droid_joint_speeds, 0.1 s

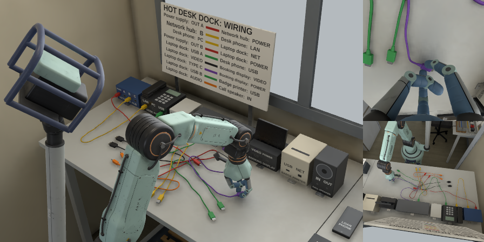R joints 11 8 101 2 56 21, 466 -84 29, 2 -2 -100, 84 -54 3, 21, tips 0 28 102, 11 5 147, -13 6 147. Torso joints 41. Base. Camera -501 -759 1179, 59 56 -58, 65 -76 -7

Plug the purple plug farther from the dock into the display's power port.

[0.00, -0.16, 0.11, 0.00, 0.05, 0.09, 0.96, 0.000, 0.000, 0.000, 0.000, 0.000, 0.000, 0.000, 0.000, 0.000, 0.000, 0.000, 0.000, 0.00]
